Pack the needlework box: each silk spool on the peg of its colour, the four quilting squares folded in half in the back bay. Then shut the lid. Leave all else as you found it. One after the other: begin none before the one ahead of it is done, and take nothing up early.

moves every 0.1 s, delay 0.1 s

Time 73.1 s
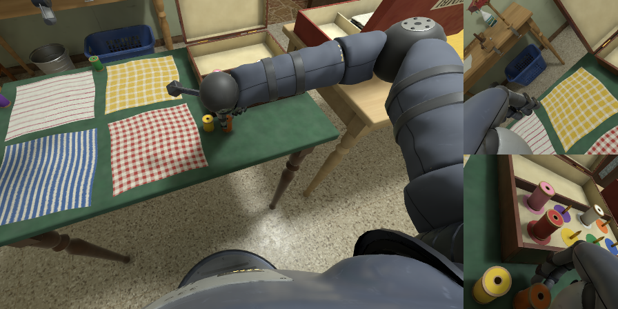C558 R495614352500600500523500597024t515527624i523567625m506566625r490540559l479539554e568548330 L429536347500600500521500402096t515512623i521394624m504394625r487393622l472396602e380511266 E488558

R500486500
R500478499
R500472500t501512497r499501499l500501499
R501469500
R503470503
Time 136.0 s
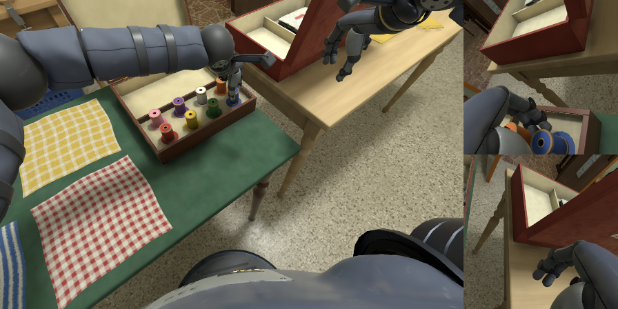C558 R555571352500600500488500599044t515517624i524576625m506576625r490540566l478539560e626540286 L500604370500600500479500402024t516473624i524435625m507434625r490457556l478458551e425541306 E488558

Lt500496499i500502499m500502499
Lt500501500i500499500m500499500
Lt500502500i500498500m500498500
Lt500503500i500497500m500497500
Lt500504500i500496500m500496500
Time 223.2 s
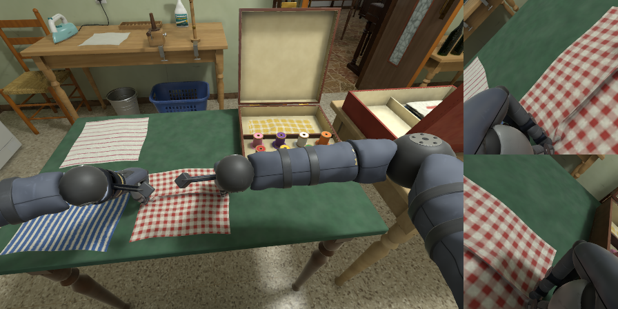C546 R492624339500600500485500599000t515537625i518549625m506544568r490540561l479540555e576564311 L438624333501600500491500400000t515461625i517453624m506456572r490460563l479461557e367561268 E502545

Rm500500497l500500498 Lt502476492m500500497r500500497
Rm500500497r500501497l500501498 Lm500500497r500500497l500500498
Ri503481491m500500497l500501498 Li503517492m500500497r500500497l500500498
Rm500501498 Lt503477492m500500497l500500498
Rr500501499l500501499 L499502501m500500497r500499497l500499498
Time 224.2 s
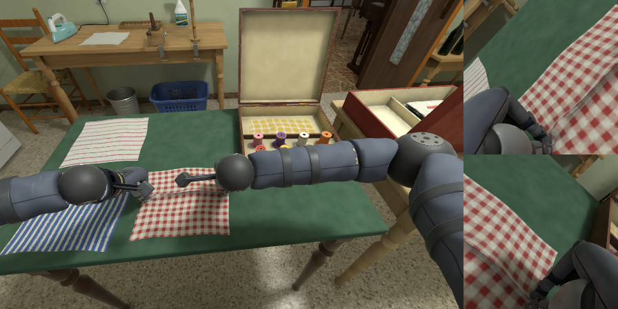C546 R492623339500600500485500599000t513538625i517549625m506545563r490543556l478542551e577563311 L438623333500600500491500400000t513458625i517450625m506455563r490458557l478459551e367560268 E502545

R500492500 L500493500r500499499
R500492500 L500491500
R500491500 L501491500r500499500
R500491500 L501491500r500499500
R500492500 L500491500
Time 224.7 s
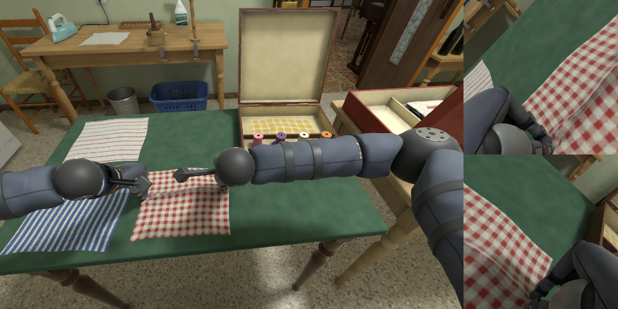C546 R492619339500600500485500599000t513538625i517549625m506545563r490543556l478542551e577560311 L438619333500600500491500400000t513458625i517450625m506455563r490457556l478458551e366559267 E502545

R500494500 L500493500t503491497i501507498m500500502r500500501l501501501
R501496500 L500496500m500501503r500501503l501501503
Lt502494497i500505498m500501504r500502504l501501504
R500499500 Lt501498499i499500500m500501505r500502505l500501504
Lt501498499i499499500m500500506r500501505l500501504
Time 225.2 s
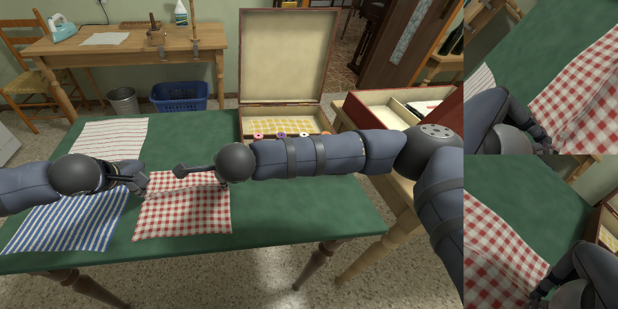C546 R492617339500600500485500599000t513538625i517549625m506545563r490543556l478542551e577559311 L438617333500600500491500400000t513461625i517450625m506456568r490459561l479460555e366558267 E502545

Lm500500505r500501504l500501503
Lt502495498i501502499
Lt501496499i500499500m500500502l500500501
Lt501496499i500498501r500500501l500500501
Lm500500501r500500501
Lm500500501r500500501l501500501
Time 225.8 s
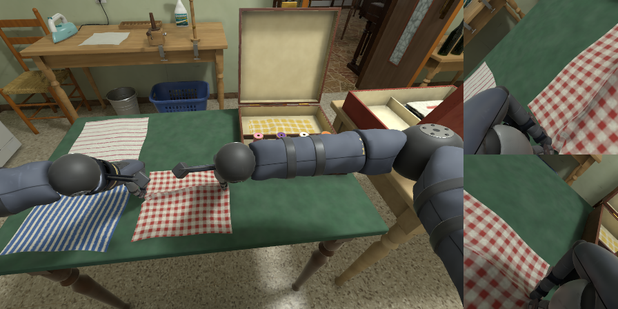C546 R492617339500600500485500599000t513538625i517549625m506545563r490543556l478542551e577559311 L438617333500600500491500400000t514461625i517450625m506456573r490460565l478461559e366558267 E502545

Lt501493498i500503499m500500499l501500500
Lm500500498r500499498l500500499
Lm500500497l500500498
Lt502495498i501502499
Li501501499
Lt501497499i500499500m500500501
Lt501497499m500500502r500500501l500500501
Lm500500502r500501502
Lm500500502l500500502
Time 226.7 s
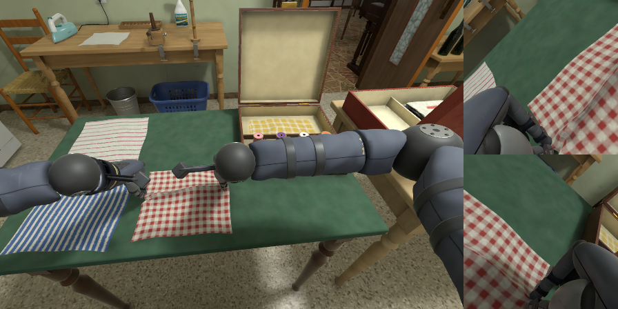C546 R492617339500600500485500599000t513538625i517549625m506545563r490543556l478542551e577559311 L438617333500600500491500400000t514462625i517450625m506457573r490460565l479461558e366558267 E502545

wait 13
Lt501497499i500497501
hold
Lt501495499i501499500
Lt501494498i501503498m500500498r500499498l501500498
R500501500 L500500499t501496498i501501499r500500498
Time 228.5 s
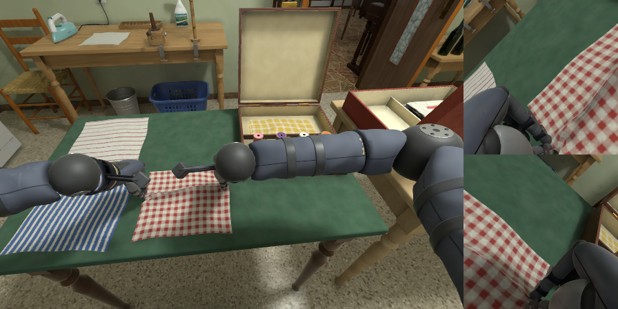C546 R492617339500600500485500599000t513538625i517549625m506545563r490543556l478542551e577559311 L438617333500600500491500400000t514460624i518449625m506457574r490460565l479461559e366558267 E502545

R500502500 L500501499t501505500i499491502m500500499r500500499l500500499
R500503500 L501502499t500516500i498479502m500500502r500500502l500500501
R500505500501500500500 L501503499501500500500t500519500i498476501l500500502
R500506499 L501504499i498480500
R500506499 L501504499i499493499
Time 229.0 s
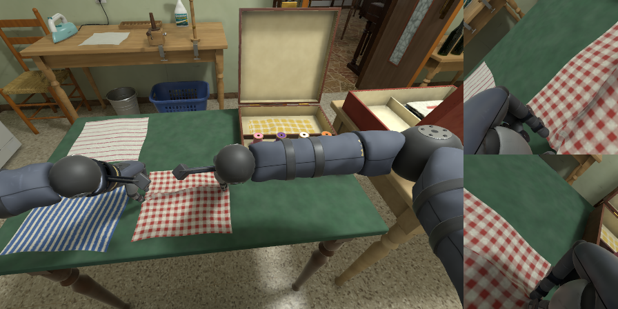C546 R492618339500600501485499599000t513538625i517549625m506545563r490543556l478542551e577560311 L438618332500600501491501400018t514477624i517430627m506456574r490460566l479461559e366559267 E502545

R500505500501500500500 L501503499t501502500i499499499
R501504500 L501503499t501500500
R500503500 Li500501499
R500501500 Lt500499500
L500500500501500500500
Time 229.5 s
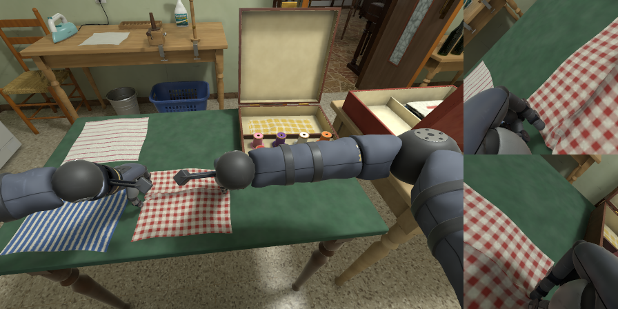C546 R492621339500600502485498599000t513538625i517549625m506545563r490543556l478542551e577562311 L439619332500600501491501400023t515480624i516427626m506456574r490460566l479461560e366559267 E502545

Lt500499500i499501500
hold
hold
Rt504520493i503484493m500500501
Rt503507497i501498498m500499504r500500503l500500502
Rt502490499i498516501m500500506r501497505l501498504
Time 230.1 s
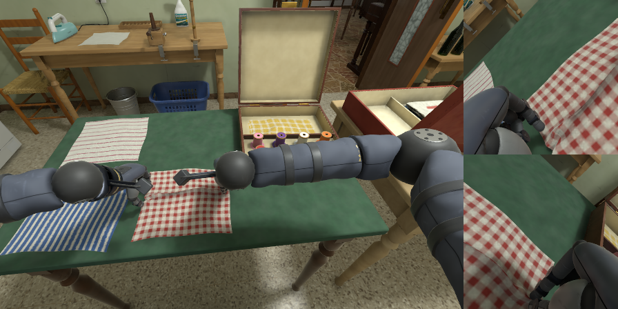C546 R492621339500600502485498599000t513538625i517550625m506545564r490543557l478542552e577562311 L439619332500600502491502400022t515479624i515428625m506456574r490460566l479461560e366559267 E502545

Rt502483499i498523501m500498508r500498509l501498505
Rt502482500i498522500m500499508
Rt500490500i499511500m500499504r500500504
Rt500497500i500503500m500500502r500500502l500500502
Ri500499500
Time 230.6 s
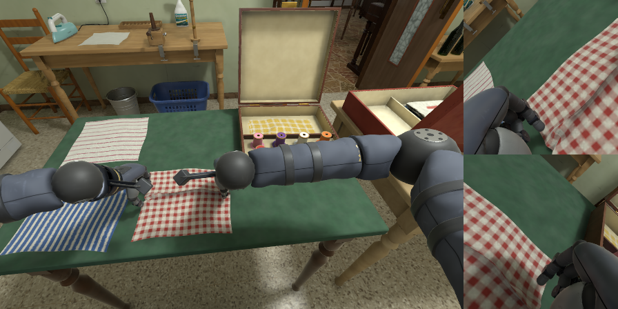C546 R492621339500600502485498599023t515521624i515573626m506543574r490540566l478540557e577562311 L439619332500600502491502400022t515479624i515428625m506456574r490460566l479461560e366559267 E502545

Rt500501500l500500502
hold
Rm500501500
hold
Rl501499501
R500500499 Lt500502500i500497500
R501500498 L501501499
R501500496500501500500 L502502499t500502500
R501500494 L502502499499501500500
R501500493500502500500 L503502499
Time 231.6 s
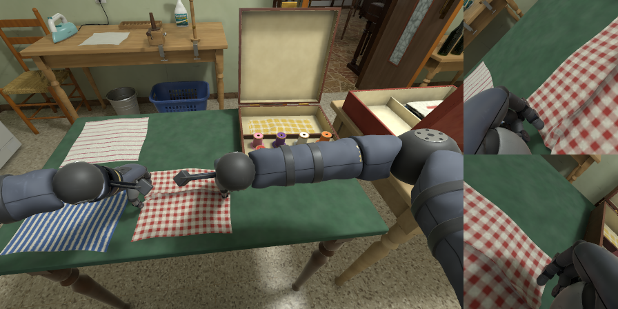C546 R493621338500600502486498599022t515521624i515573625m506544574r490540566l479539560e577562311 L439620332500600502490502400025t515481624i515425626m506456574r490460566l479461560e366560267 E502545

R502501493 L503503499
R501503494500501500500 L502505499
R501505497 L501506500
R500507499 L500507500
R500507500 L500507500
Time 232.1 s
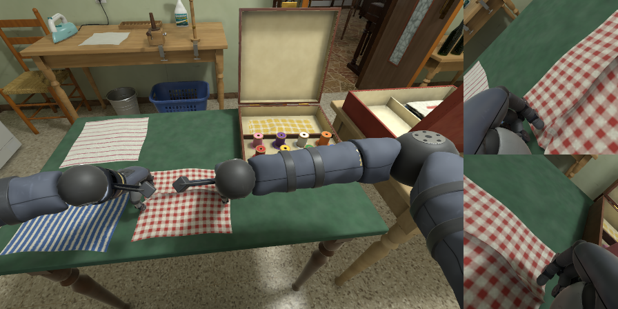C546 R493622335500600502488498599022t515521624i515573625m506544574r490540566l479539560e577563311 L440622332500600501490501401026t515481624i515425626m506456574r490460566l479461560e367561268 E502545

R500505500 L500505500
R500504500 L500503500
L500502500
R500501500
hold
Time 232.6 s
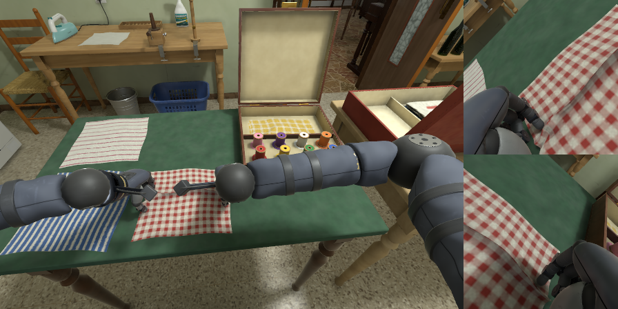C546 R493624336500600502488498599022t515522624i515573625m506544574r490540566l479539560e577564311 L440624332500600501490501401026t514481624i515425626m506456574r490460566l479461560e367561269 E502545

hold
Lt501501501
Rt500505500i500495500 Lt501495501i500505500
hold
Ri500495500 Lt500494500i500506500
Rt500505500i500495500 Lt501493499i500506500
Rt500505500i500495500 Lt501492499i500506500
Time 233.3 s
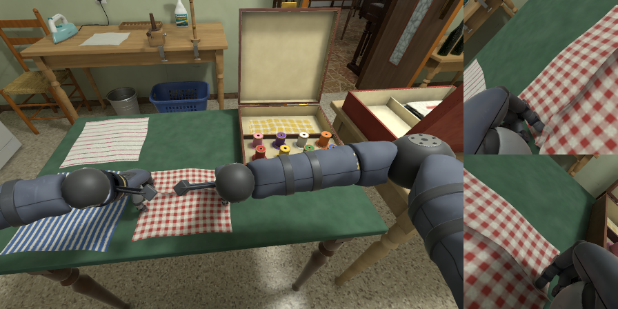C546 R493624336500600502488498599016t515525625i515567626m506544574r490540566l479539560e577564311 L440624332500600501490501401020t514479625i515431626m506456574r490460566l479461560e367561269 E502545

Rt500505500i500495500 Li500506500
Rt500506500i500494500 Lt500494500i500506500
Rt500506500i500494500 Lt500495500i500506500
Rt500507500i500494500 Lt500494500i501507500
Rt500508499i501494500 Lt501493500i501507500
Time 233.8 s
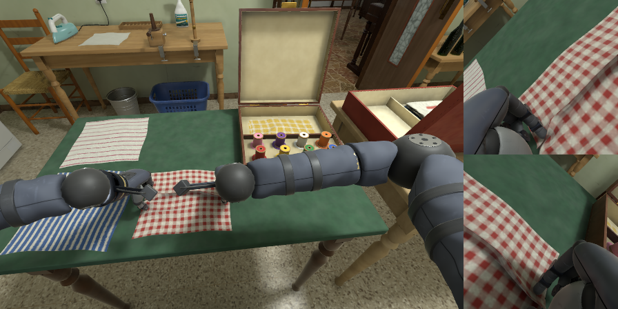C545 R493624336500600502488498599006t515530625i516558626m506544574r490540566l479539560e577564311 L440624332500600501490501401010t514474625i516440626m506456574r490460566l479461560e367561269 E502545

Rt500508499i501494500 Lt501492499i501507499
Rt500507499i501494499 Lt501497499i501507499
Rt500506499i501493498
Rt501506500 Li500504499
Rt500502500 Li500504499
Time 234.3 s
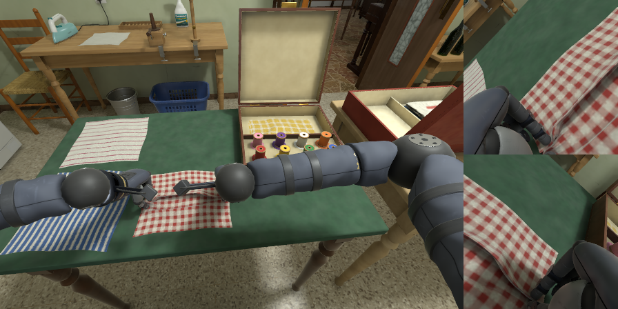C546 R493624335500600502488498599000t515536625i517551625m506544574r490540566l479539560e577564311 L440624332500600501490501401003t515471625i517449625m506456574r490460566l479461560e367561269 E502545

hold
hold
Lt500495499
Lt501489497i501507497m500500498r500500498l500500499
Rt501510497i501496498r500500499l500500499 Lt501482495i502513494m500500497r500500497l500500497
Rt502516495i502489496m500500497r500500497l500500498 Lt501483495i502514494m500500497l501500497
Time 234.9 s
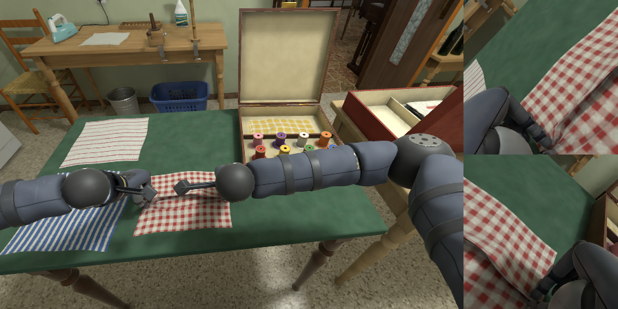C546 R493624336500600502488498599000t515536625i517550625m506544574r490540566l479539560e577564311 L440624332500600501490501401000t515467624i518453624m506456573r490460565l479461559e367561269 E502545

Rt502522492i503484493l501500497 Lt501484495i500513494m500500497r500500497
Rm500500497r500500497 Lm500500497r500500497l501499498
Rm500500497r500500497l501501497 Lt503483495i500515493m500500497l500500498
Rm500500497r500500497 Lm500500497r500500497l500500498
Rm500500497r500500497l500500498 Lt504483495m500500497l500500498
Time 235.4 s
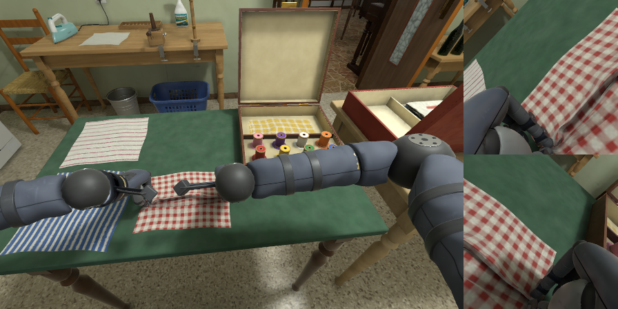C546 R493624336500600502488498599000t515538625i517550625m506544569r490540562l479539555e577564311 L440625332500600501490501401000t513465624i518454624m506456568r491460560l479460555e367562269 E502545

Rm500500497r500500497l500500498 Lt504482494i503516492m500500497r499499497l500499498
Rm500500497l500500498 Lm500500497l500499498
Rm500500497r500501497l500501498 Lm500499498l500499498
R500500500m500500497 L500499501m500499498r500499499
R500498500m500501498l500501499 L500498500l500499499
